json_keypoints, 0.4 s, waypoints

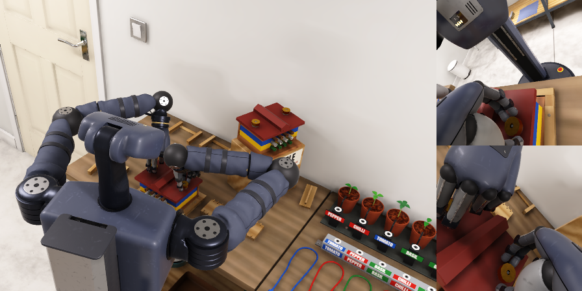R 428 -49 110, 0 0 -100, 100 -6 0, 31, tips 13 23 124, 23 69 126, 6 69 125, -9 40 60, -21 39 54. L 478 74 109, 0 0 -100, 97 23 0, 29, tips 15 -25 124, 25 -69 126, 7 -68 125, -10 -41 57, -22 -41 52. Base. Camera -672 -394 1153, 78 17 -61, 26 -96 7
{"right": {"points": [428.1, -49.0, 229.5, 402.3, -47.6, 109.6, 453.2, -50.7, 109.4], "thumb": [12.9, 22.7, 124.2], "index": [23.5, 68.6, 125.7], "middle": [5.6, 68.8, 125.4], "ring": [-9.5, 39.6, 60.1], "little": [-21.4, 39.3, 54.2]}, "left": {"points": [478.0, 74.2, 229.3, 501.6, 79.9, 109.2, 454.2, 68.8, 109.3], "thumb": [14.7, -24.7, 124.3], "index": [24.6, -68.7, 125.6], "middle": [6.7, -68.1, 124.8], "ring": [-9.7, -40.8, 57.4], "little": [-22.2, -41.0, 52.2]}, "base": [0.0, 0.0, 0.000]}

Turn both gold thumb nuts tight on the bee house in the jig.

{"right": {"points": [428.6, -51.6, 228.0, 402.2, -55.4, 108.1, 454.2, -48.2, 107.9], "thumb": [13.8, 23.0, 124.2], "index": [23.5, 69.0, 125.7], "middle": [6.6, 69.8, 125.4], "ring": [-9.5, 39.6, 63.6], "little": [-21.4, 39.3, 57.0]}, "left": {"points": [478.1, 75.3, 228.1, 501.0, 85.9, 108.1, 454.8, 65.4, 108.1], "thumb": [14.8, -24.7, 124.4], "index": [23.6, -69.5, 125.6], "middle": [6.7, -69.1, 124.8], "ring": [-9.7, -39.8, 63.3], "little": [-21.3, -40.0, 56.2]}, "base": [0.0, 0.0, -0.001]}
